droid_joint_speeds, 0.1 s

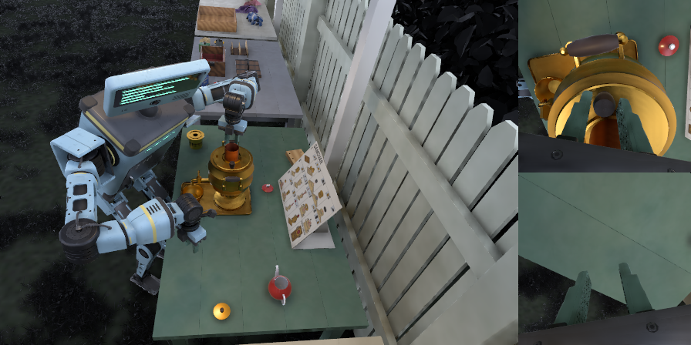R joints 122 46 -95 114 -91 86 -10, 469 -202 152, 0 0 -100, 97 -22 0, 34. L joints 135 61 -81 136 111 -100 -2, 347 243 288, 0 0 -100, 98 20 0, 30. Torso joints 352. Base. Camera 942 -732 1155, -31 68 -67, 87 49 9

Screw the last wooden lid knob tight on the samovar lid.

[0.00, 0.00, 0.00, 0.00, 0.00, 0.00, 0.00, 0.69, 0.07, 0.00, -0.06, -0.02, 0.03, 0.02, 2.07, 0.73, 0.000, 0.000, 0.000, 0.00]
